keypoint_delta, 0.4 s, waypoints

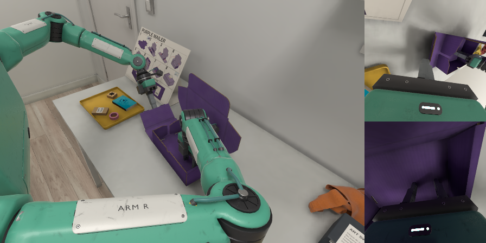R 45 646 512, 0 100 0, 55 0 -84, 46. L -114 595 783, 34 79 -51, 44 -61 -65, 0. Base. Camera 660, 1 65 76, 100 -2 0

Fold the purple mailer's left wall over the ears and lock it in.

R500513499498499499499499499 L524480465508486488505494492 B500500500
